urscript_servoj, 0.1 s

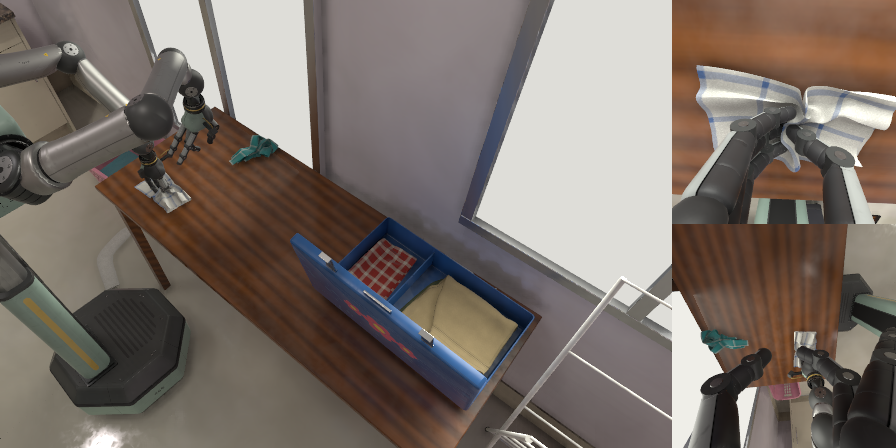R joints 121 38 -121 101 -71 24 -29, 541 -220 358, -1 7 -100, -100 1 1, 28, tips 0 -24 145, 23 102 129, 0 22 146, -23 102 129. L joints 79 7 -125 86 -54 -9 -100, 450 39 19, 1 2 -100, 2 -100 -2, 0, tips 0 11 145, 23 4 145, 0 -7 147, -23 0 145. Torso joints 854. Base. Camera 11 -1296 1452, 43 41 -80, 69 -72 0
servoj([2.1083, 0.6639, -2.1114, 1.7691, -1.2440, 0.4102, -0.4992]) # right
rq_move(198) # right
set_thumb([0.000, -0.024, 0.145]) # right
set_index([0.023, 0.102, 0.129]) # right
set_middle([0.000, 0.022, 0.146]) # right
set_ring([-0.023, 0.102, 0.129]) # right
servoj([1.3752, 0.1272, -2.1871, 1.4938, -0.9338, -0.1642, -1.7423]) # left
rq_move(254) # left
set_thumb([0.000, 0.011, 0.145]) # left
set_index([0.023, 0.004, 0.145]) # left
set_middle([0.000, -0.007, 0.147]) # left
set_ring([-0.023, 0.000, 0.145]) # left
set_torso([0.854])
set_base([0.000, 0.000, 0.0000])

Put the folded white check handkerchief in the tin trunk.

servoj([2.1091, 0.6645, -2.1110, 1.7704, -1.2445, 0.4103, -0.4986]) # right
rq_move(197) # right
set_index([0.023, 0.103, 0.129]) # right
set_middle([0.000, 0.023, 0.146]) # right
set_ring([-0.023, 0.103, 0.129]) # right
servoj([1.3865, 0.1338, -2.1820, 1.5115, -0.9448, -0.1617, -1.7343]) # left
rq_move(255) # left
set_thumb([0.000, -0.002, 0.139]) # left
set_index([0.023, 0.006, 0.144]) # left
set_middle([0.000, 0.003, 0.143]) # left
set_ring([-0.023, 0.002, 0.144]) # left
